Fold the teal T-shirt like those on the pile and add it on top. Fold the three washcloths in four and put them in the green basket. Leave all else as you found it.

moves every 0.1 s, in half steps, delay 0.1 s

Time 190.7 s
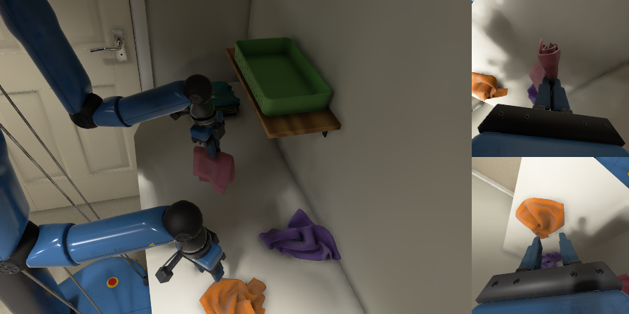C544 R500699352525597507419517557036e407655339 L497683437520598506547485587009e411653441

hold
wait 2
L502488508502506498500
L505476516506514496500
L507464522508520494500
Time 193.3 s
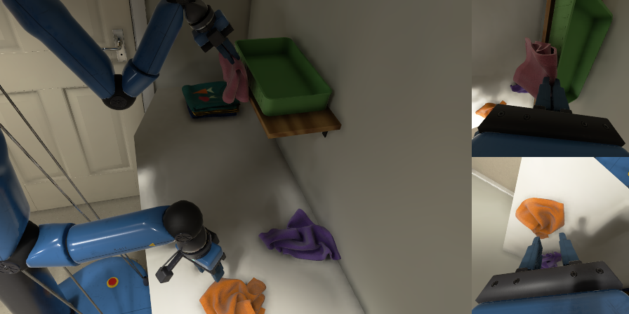C544 R500699352525597507419517557036e407655339 L508622476562577517574436521008e432644456

L510440543503500488500
L514442545503500486500
L520446547505500488500
L530454549
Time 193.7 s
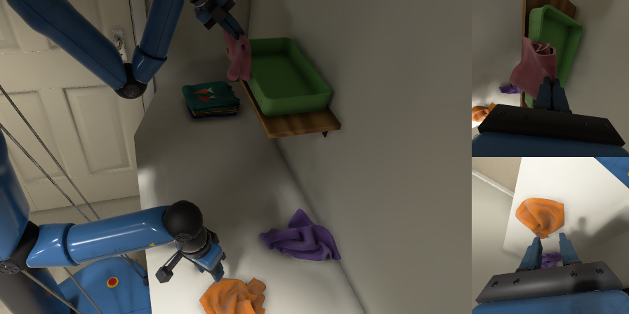C544 R500699352525597507419517557036e407655339 L512608487569570519568429519008e438638463

L538464550
L546476550500500500500
L550486548500500502500
L554490547498500502500
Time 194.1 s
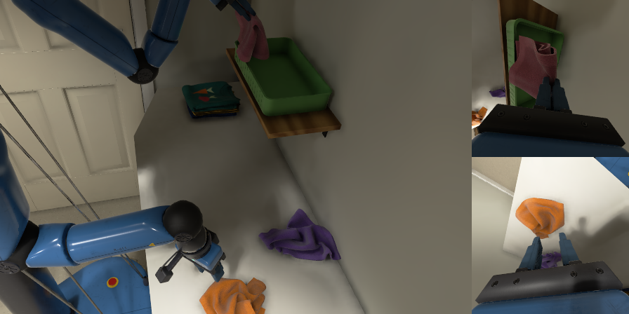C544 R500699352525597507419517557036e407655339 L520603497568570519568429519008e446630471

L556496543498500504500
L556506537498500510500
L559516531497498514500
L561524523497498516500
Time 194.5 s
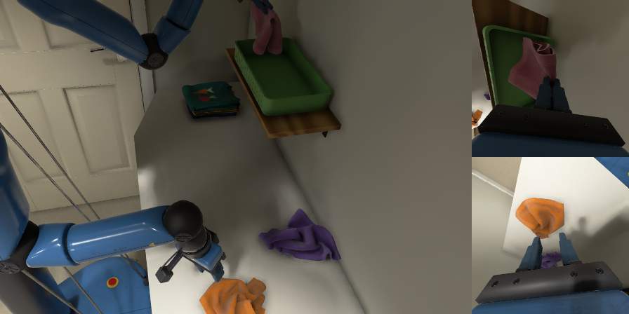C544 R500699352525597507419517557036e407655339 L533603507564575517572434520008e452621475

L559528515495500516500
L548526510497500514500
L534518508498500510500
L516508503
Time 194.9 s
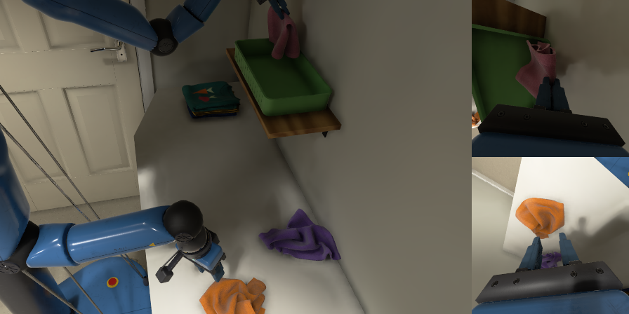C544 R500699352525597507419517557036e407655339 L546609510554583515580444522008e458612476

L502502500
hold
hold
hold
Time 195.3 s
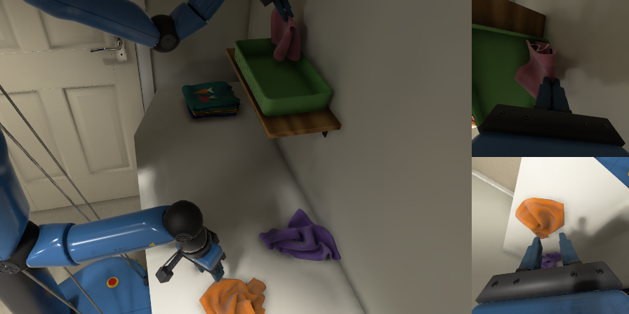C544 R500699352525597507419517557036e407655339 L546609511554583515580444522008e458612476

L500500500500500502500
hold
hold
hold
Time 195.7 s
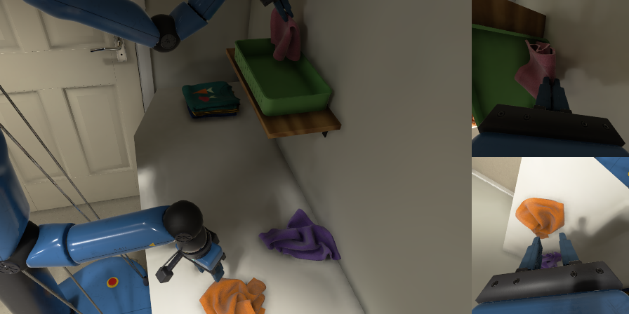C544 R500699352525597507419517557036e407655339 L546609511554583515580444522008e459612476

hold
hold
hold
hold
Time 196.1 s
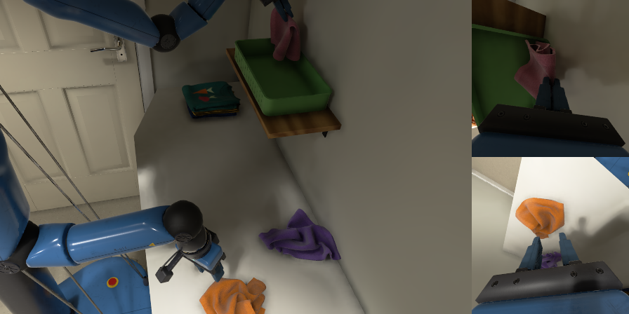C544 R500699352525597507419517557036e407655339 L546609511554583515580444522008e459612476

hold
hold
hold
hold
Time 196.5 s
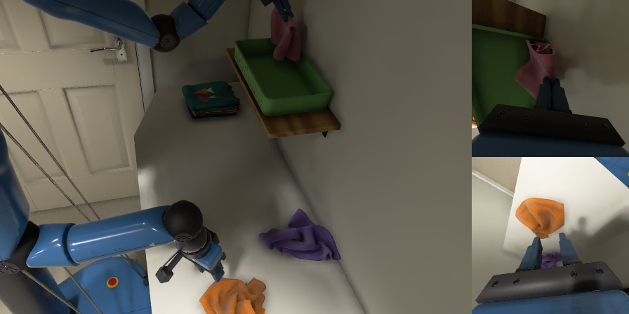C544 R500699352525597507419517557036e407655339 L546609511554583515580444522008e459612476

L500500498
L502504498
L506512498
L510518496
L512522497
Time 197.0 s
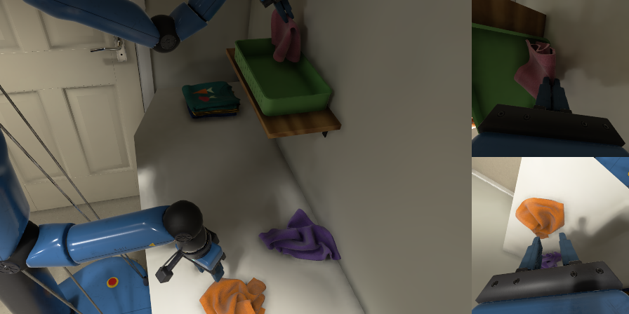C544 R500699352525597507419517557036e407655339 L547611510554583515580444522008e459612476

L510526496
L508526496
L502526494500500502500
L492526494
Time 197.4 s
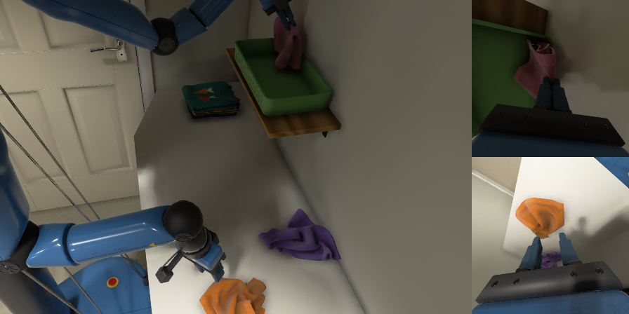C544 R500699352525597507419517557036e407655339 L549617510554583515580444522008e458614474

L484524493500500504500
L480520495
L476516493500500504500
L474516493
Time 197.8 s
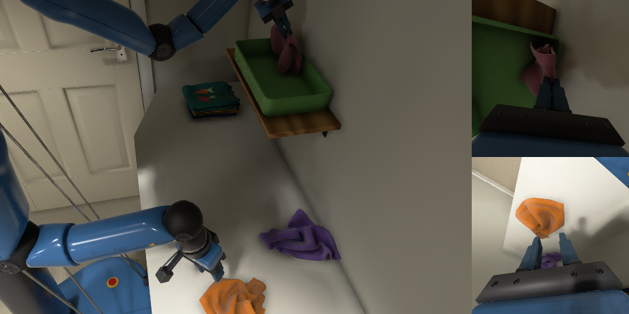C544 R500699352525597507419517557036e407655339 L546622508552584515581446522008e455619473

L474512493498500504500
L472512493
L472512493500500504500
L472514493500500506500
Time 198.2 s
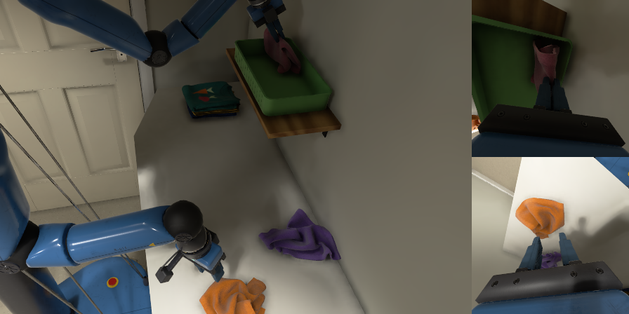C544 R500699352525597507419517557036e407655339 L540625506550585514582448523008e452623472

L474514493498500506500
L476516493498500506500
L476518493498500506500
L476518493
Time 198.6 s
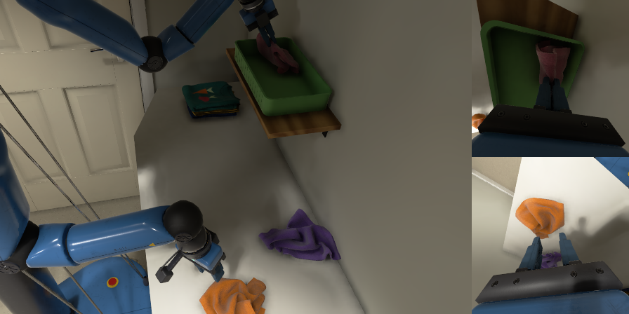C544 R500699352525597507419517557036e407655339 L534629505547587513584451523008e449626471

L480514495500500504500
L486510497500500504500
hold
hold
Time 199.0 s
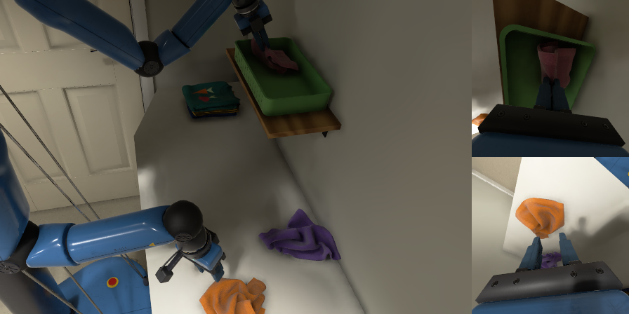C544 R500699352525597507419517557036e407655339 L531631504545588513585453524008e447628471

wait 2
L498500500
L498498500500498502500
L500492500496492502500
L502486502494486500500
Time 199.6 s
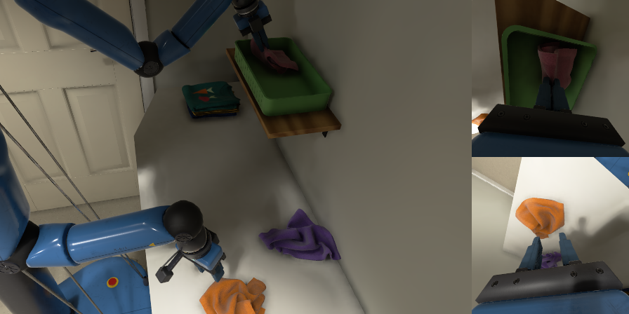C544 R500699352525597507419517557036e407655339 L531631504544589513585454525008e448628471

L504478504492480500500
L504472504490476502500
L502470504488472501500
L504470504488470501500
